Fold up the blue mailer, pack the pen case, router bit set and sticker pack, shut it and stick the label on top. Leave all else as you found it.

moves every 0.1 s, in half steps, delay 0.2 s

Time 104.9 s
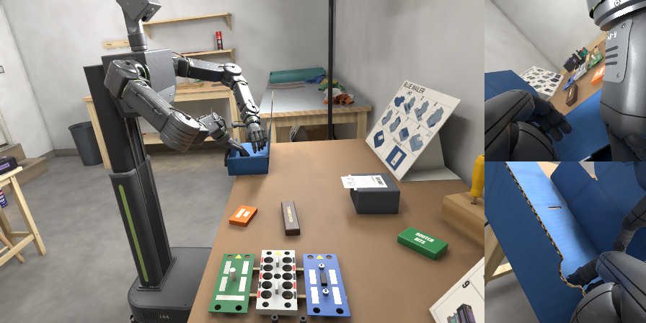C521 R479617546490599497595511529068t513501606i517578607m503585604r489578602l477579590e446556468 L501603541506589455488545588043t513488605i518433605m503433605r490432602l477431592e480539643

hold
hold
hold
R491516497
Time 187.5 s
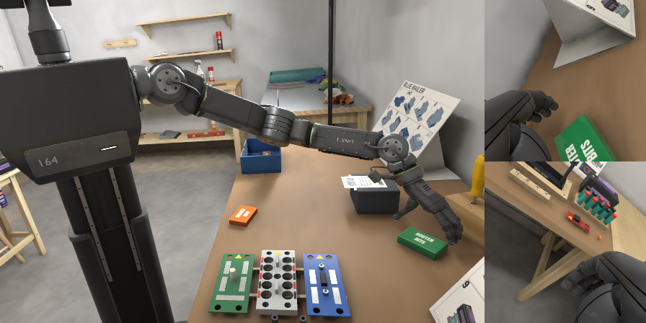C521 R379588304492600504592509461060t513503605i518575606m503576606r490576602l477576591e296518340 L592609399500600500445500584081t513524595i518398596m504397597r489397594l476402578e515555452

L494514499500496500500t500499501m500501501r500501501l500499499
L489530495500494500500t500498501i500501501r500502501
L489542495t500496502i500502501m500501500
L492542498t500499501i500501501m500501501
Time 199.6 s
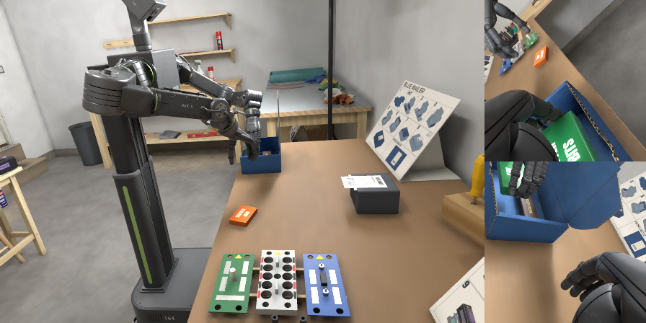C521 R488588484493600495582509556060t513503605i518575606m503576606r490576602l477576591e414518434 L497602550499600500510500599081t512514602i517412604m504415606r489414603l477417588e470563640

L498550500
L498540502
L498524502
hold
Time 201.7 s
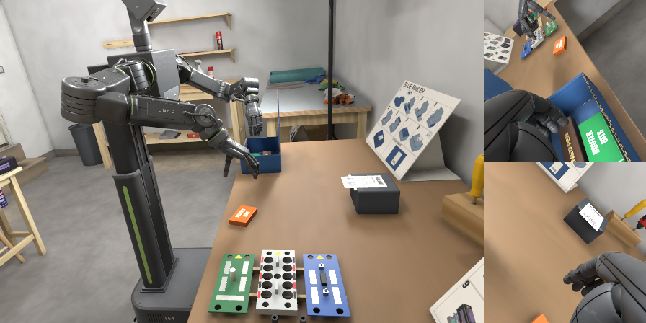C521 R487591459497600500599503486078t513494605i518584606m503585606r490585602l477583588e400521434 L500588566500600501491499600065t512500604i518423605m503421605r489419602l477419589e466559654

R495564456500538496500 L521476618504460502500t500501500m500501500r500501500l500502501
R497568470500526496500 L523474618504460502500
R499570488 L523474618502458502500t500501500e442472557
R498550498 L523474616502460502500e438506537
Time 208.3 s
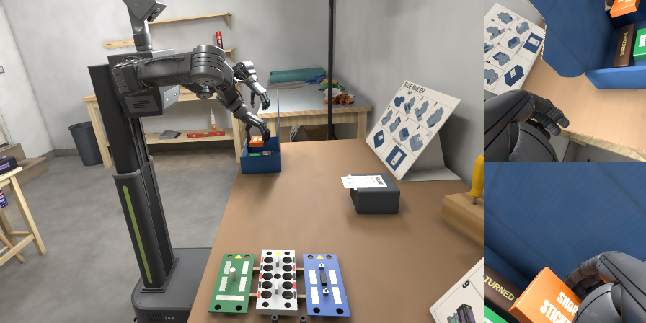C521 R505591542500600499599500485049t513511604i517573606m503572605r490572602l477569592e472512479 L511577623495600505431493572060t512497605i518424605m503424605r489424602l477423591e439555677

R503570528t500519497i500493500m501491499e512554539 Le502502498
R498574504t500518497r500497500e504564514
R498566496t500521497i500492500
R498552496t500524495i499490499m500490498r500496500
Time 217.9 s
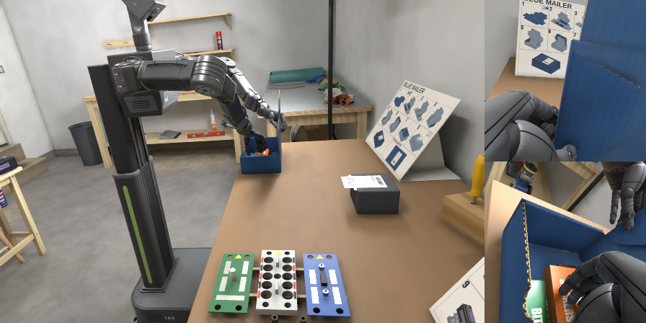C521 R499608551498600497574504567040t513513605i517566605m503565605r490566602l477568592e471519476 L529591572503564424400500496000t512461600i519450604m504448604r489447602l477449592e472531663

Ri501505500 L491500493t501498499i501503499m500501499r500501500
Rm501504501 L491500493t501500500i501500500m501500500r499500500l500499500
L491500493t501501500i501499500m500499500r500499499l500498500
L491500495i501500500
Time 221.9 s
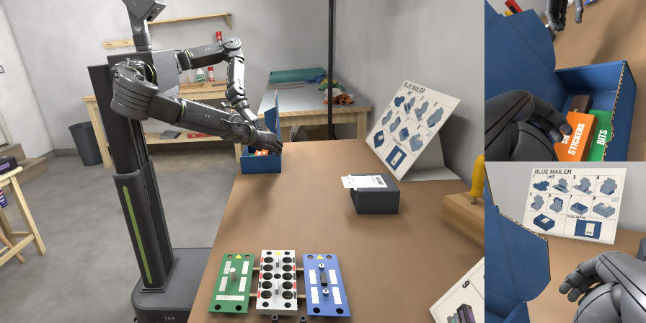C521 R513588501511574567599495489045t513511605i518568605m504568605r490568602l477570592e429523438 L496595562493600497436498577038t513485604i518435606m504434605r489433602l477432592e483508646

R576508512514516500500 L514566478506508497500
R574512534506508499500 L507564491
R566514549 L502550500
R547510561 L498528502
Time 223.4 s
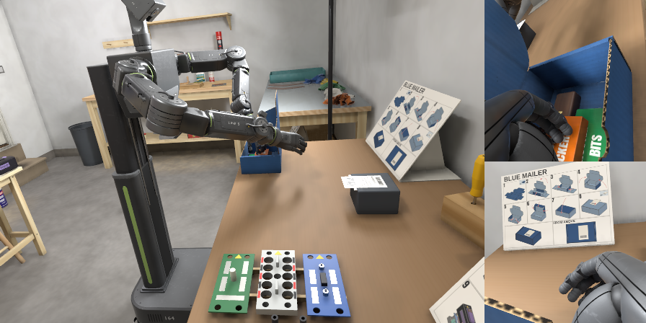C521 R535591512520564574597500474045t513511605i518568605m504568605r490568602l477570592e444538448 L500608554498600503444496582038t513487604i518436605m503435605r489433602l477432592e488519634

hold
Li500495501
Li500494501m500497502
hold
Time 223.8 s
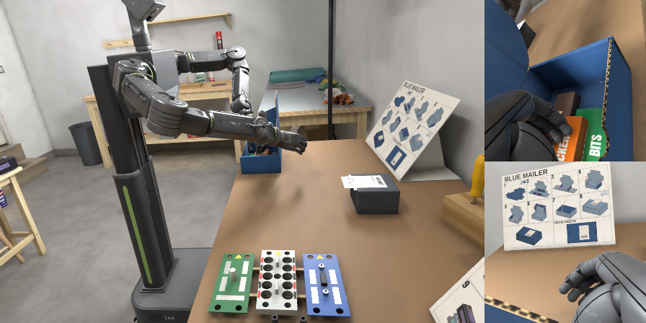C521 R535591512520564574597500474045t513511605i518568605m504568605r490568602l477570592e444538449 L500608555498600503444496582039t513487604i517436605m503435605r489433602l477432592e488519634

R490500499
R470502497
R452504499
R442506504 Li500493501
R443506514
R447508528
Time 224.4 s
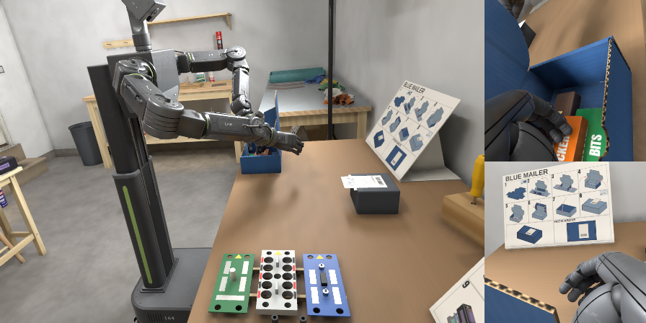C521 R531591512520565574596500474045t513511605i518568605m504568605r490568602l477570592e440540447 L500608555498600503444496583039t513487604i518436605m503435605r489433602l477432592e488519634

R458504541t500496500 Li501493501
R474500553 Li501492501
R488498560t500495500i500497500m500498500r500498500l500498500 Lm500496501
R501496560t501493501
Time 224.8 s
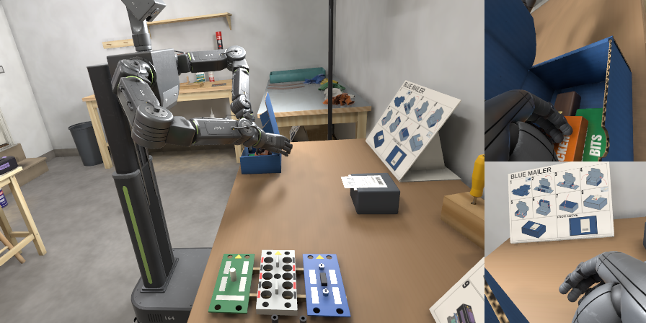C521 R522592515520565573596500474038t512517604i518568605m504568605r490568602l477570592e433544445 L500608555498600503444496583039t513487604i518436605m503435605r489433602l477432592e488519634

R506496552t502498501i500495500m500496500r500496500l500496500e526516521
R508496535t503505500i500498500m500499500 Li501491500
R506498521t503517497i500494499m500498499r500496500l500496500
R506500513t504528492i500488498m500494499r500496500l500496500
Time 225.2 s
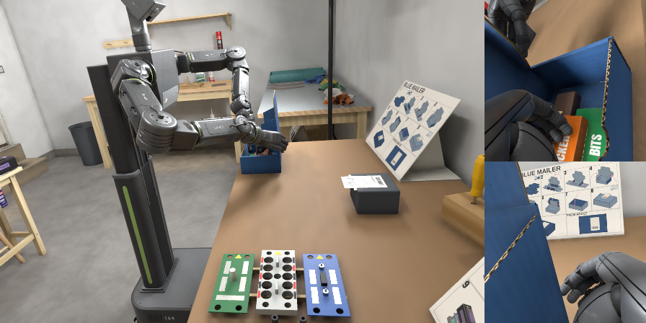C521 R521592525520565574597500474039t510513604i518565605m504566605r490566602l477568592e436549448 L500608555498600503444496582039t513487604i518435606m503434605r489433602l477432592e488519634

R505500509t504526492i500487498m500493499r500496500l500496500
R505500509t503515495r500496500
R505498509t502510497i499486496m500493498r500495500l500496500
R505498509t502509497i499485495m500492498r500494500l500494500 Lm499497502
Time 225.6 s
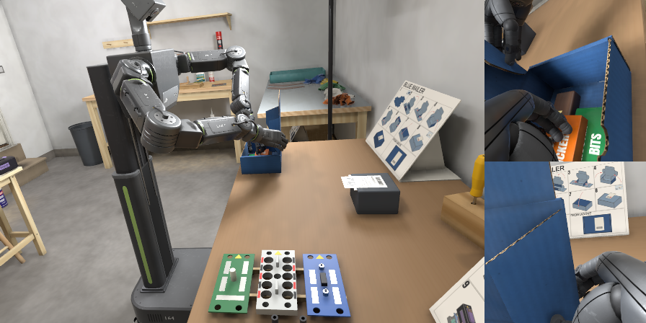C521 R521591527520565574597500474013t512534600i518558604m504560604r490562602l477563592e438549450 L500608555498600503444496582040t513487604i518434605m504434605r489433602l477432592e488519634

R505498508t502510497m500493499r500495500
R505498508t502512495i500488497m500495500r500496500l500495500
Rt502514494i500489497m500496500r500496500 Li500491501
R505498508t502516493i500488497m500495499r500496500l500497500 Lm500497502
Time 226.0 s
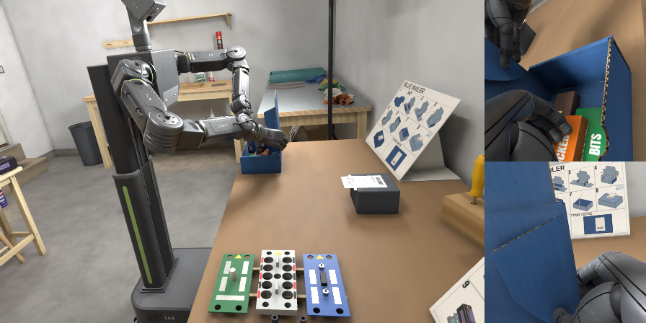C521 R523591528520565574596500474002t513537600i517551603m504553603r490556602l477557592e439550450 L500608555498600503444496582040t513487604i518435605m503434605r489433602l477432592e488519634

R505498508t503518491i500487495m500494498r500495498l500497500 Lm500497502
R507498509t503519490i500485494m500493498r501494498l500497500
Rt504520489i500484493m500492497r501494498l500497500 Li501492501
Rt504521488i500483493r501495498
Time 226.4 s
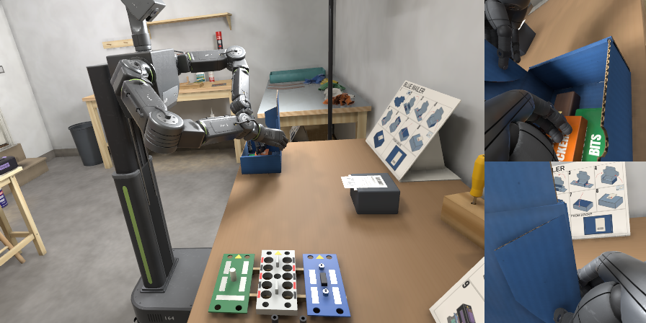C521 R523591528520565574596500474001t512538601i517550604m503552604r489553603l477553592e439550451 L500608555498600503444496582040t513487604i517434605m503434605r489433602l477432592e488519634

Rt504522488
hold
Rt503517492i500488496m501494498r500497499 Li501491500
R499500508t502512495i500491497m501495499
R497500510t501507497i500495498m500497499r500498499 Lm501497501
R495500511t500501500i500499500m500499500r500499500
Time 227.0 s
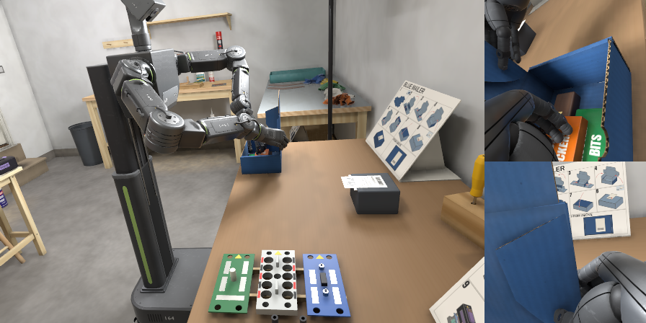C521 R524591528520564574596500474000t511537601i517550604m503551604r490553602l477550592e439550451 L500608554498600503443496582039t513487604i518435606m503435606r489433602l477432592e488519634

R493500509t500500499i500500499m499500500r501500500l500501500
Rt501499500i500501500m500501500r500501500l500502500
R494502505t501500500i500499500m500500499r500500499l500501500 Lm500497501
R494502499t501500500i499500500m500500499r500500499l500501500
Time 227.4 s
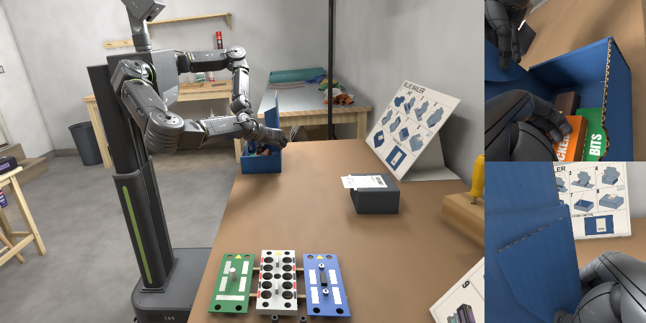C521 R523591529520564574596499474003t510536601i517551604m503553605r490554603l477551592e439550451 L500608555498600503443496582040t513487604i518434606m504434605r489433602l477432592e488519634

R493502493t502494501i500505500m500505500r500504500l500506500 Li500492500
R493502489t503484502i500511500m500510500r500507500l500509500
R493502487t503486502i501508500m500507500r500504500
R494502483t503482501i501509500m500508500r500507499l500509500 Li500493500
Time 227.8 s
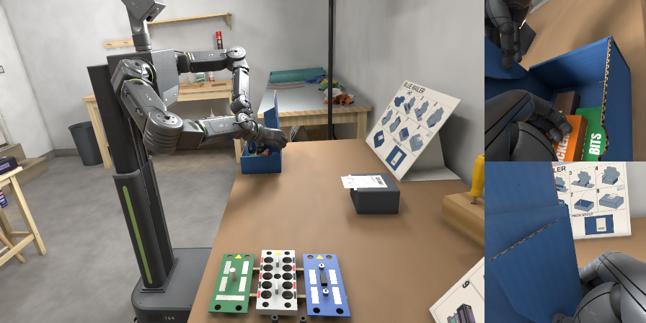C521 R522591528520564574597499474012t511531602i517555605m503557605r490558602l477555592e438550450 L500608555498600503444497582041t513487604i518433605m504433605r489433602l477432592e488519634

R493502475t502486500i500504500m501503500r500503500
R492502467t502485500i500505501m501505501r500505500l499507500 Lm500499501
R491500455t501490500i500504501m500504501r500504500l499505500 Li500494500
R491500441t499499500m500503500l500504500
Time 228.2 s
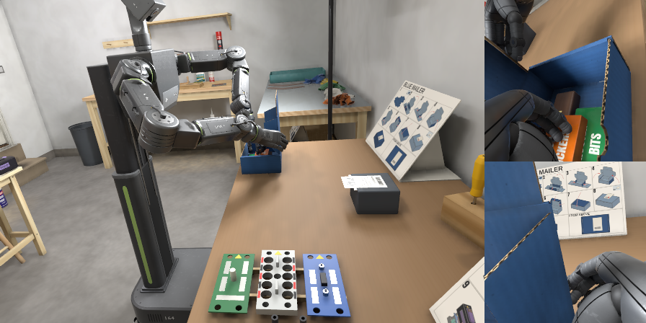C521 R521591525520564574597500474041t513511604i517565605m503565605r489564602l477565592e436549449 L500608555498600503444496582041t513487604i518433605m503433605r489433602l477432592e488519634

R493500440t499504501i500501500m500501500r500502500 Li500494501
R496500460t499505501l500501500 Lm500499502
hold
hold
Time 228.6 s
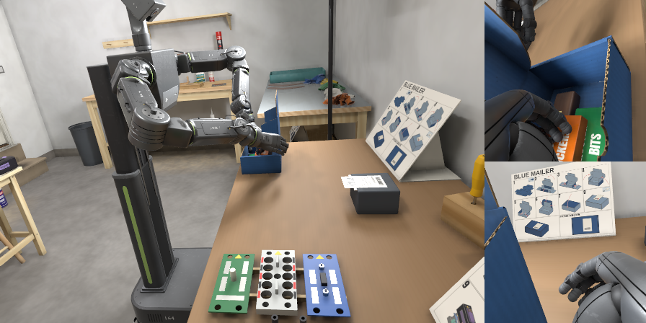C521 R519592515520564574597500474048t513508604i518568606m503569605r489568602l477570592e432545444 L500608555498600503444496582040t513487604i518434605m503434605r489433602l477432592e488519634

Li500494501
R500500500
R501486492496498496500t500495500i500506500m500505500r500506500l500506500
R503460473485492488500t500489500i500511500m500511500r500512500l500510498
R502442468476486481500t500496500i500504500m500504500r500505500l500504500
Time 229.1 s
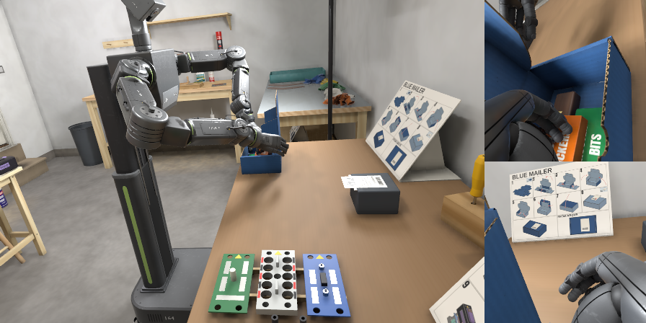C521 R519591514520564574597500474046t513510605i517568606m503569605r489568602l477570592e431543444 L500608555498600503444497583040t513487604i518434606m503434605r489433602l477432592e488519634

R504442477471480475500t500494500i500506500m500506500r500506500l500504498
R501452494473476475500t500491500i500509500m500509500r500508500l500507497
R503460506473474473500t500486498i500510499m500514500r500511500l500510495
R503462508473474475500t500490498i500509498 Li500494500
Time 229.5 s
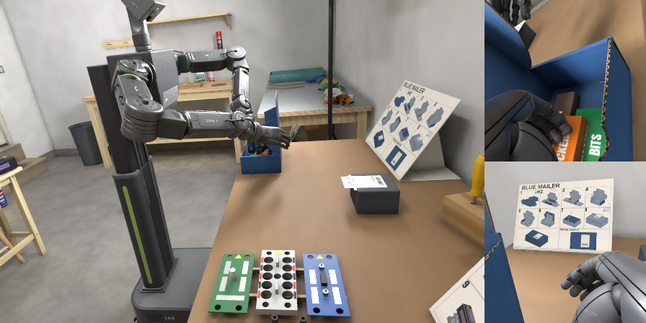C521 R520584509522571567597487481060t513503605i518576606m503576605r489577602l477577591e429537441 L500608555498600503444497583040t513487604i518434606m503434605r489433602l477432592e488519634

R501464510473474475500r500506500l500504498e512462497
R501464510473474475500e510464497
R501464510473474475500e512462499 Lm501499501
R501464510473474475500
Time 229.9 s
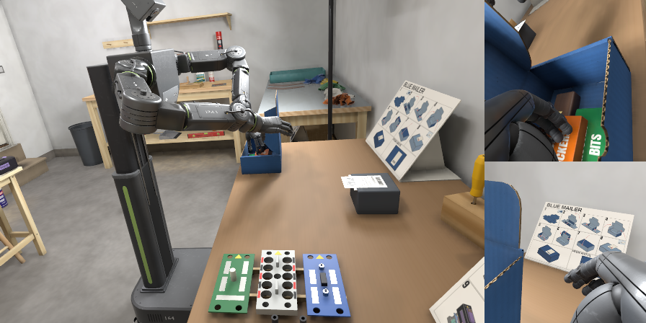C521 R520577510524577559596470500080t513490603i518588605m503589605r489588602l477585587e430532440 L500608555498600503444497583040t513487604i518434605m503434605r489433602l477432592e488519634

R503464510473474475500
R501464510473474475500
R501464510473472475500
R501464510473472475500 Li499494500
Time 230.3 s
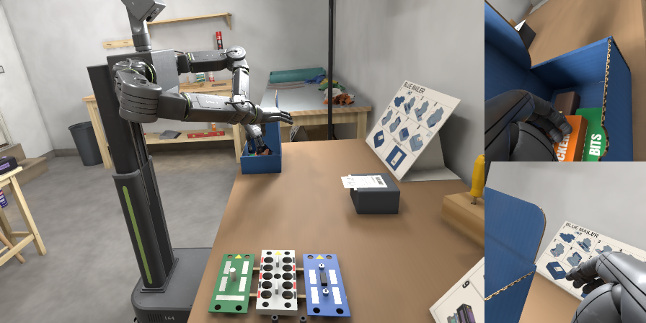C521 R521571511528582549588457521080t513490603i518589604m503590605r489590602l477588586e432525440 L500608555498600503444497583040t513487604i518434605m503434605r489433602l477432592e488519634

R501464512473474475500
R501466512473474475500
R501466512473474475500
R502464520475480477500
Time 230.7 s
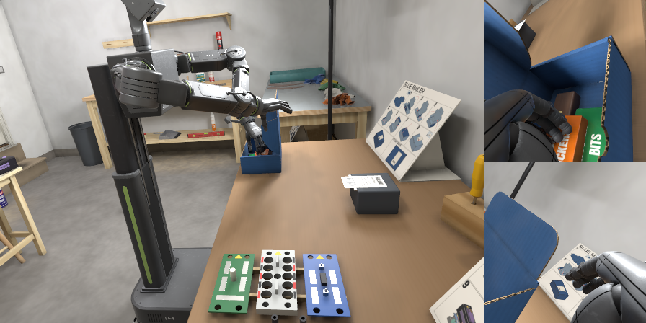C521 R521565512534585541575450542080t513489603i518589604m503590605r489590602l477588586e434517440 L500608555498600503444496582040t513487604i518434605m503434605r489433602l477432592e488519634

R508464539480490480500
R513466567486506483500
R520468594494520485500 Li499495501
R526474610501532488500e573586544
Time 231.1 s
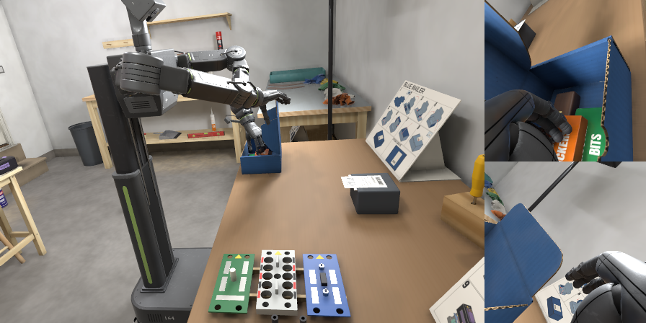C521 R522558516542585533561447559080t513489603i518589604m503590605r489590602l477588586e436511442 L500608555498600503444496583040t513487604i518434605m503434605r489433602l477432592e488519634

R531486619505534489500e592578566
R532506609507530491500e589564573
R535532577
R529546541
